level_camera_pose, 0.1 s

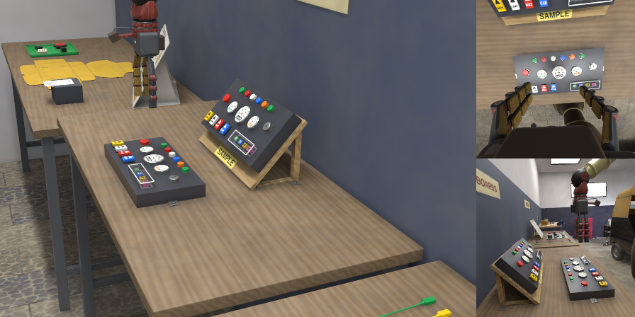R -230 467 1552, 0 100 1, 36 1 -93, 106. Camera 1545, 1 38 93, 100 -2 0
R443617638500600501536501407106

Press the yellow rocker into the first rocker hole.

R443617638500600500535500406132
